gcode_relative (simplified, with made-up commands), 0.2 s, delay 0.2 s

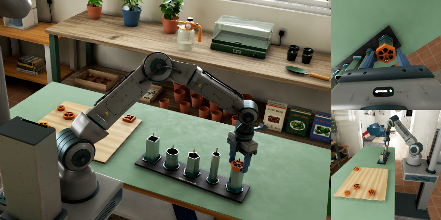R 411 -479 127, 0 0 -100, -55 -83 0, 60. Base. Camera -868 -679 1047, 81 32 -49, 40 -91 6

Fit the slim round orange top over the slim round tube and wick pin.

G91 G1 X0.2 Y2.9 Z23.2
